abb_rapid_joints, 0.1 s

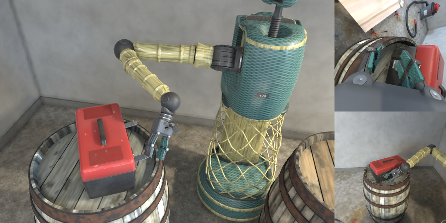R joints 127 86 50 133 48 65 18, 653 -455 969, 69 -15 -70, 40 -74 55, 50. Torso joints 595. Camera 1505 -243 1894, -77 -15 -62, -20 98 1
MoveAbsJ [127.0,86.3,50.5,133.0,48.3,65.2,18.4], vmax, fine, tool0;
g_MoveTo 50.0;
Set_torso [595.1];

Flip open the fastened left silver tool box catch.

MoveAbsJ [127.8,87.0,50.9,133.1,49.4,65.8,17.2], vmax, fine, tool0;
g_MoveTo 50.3;
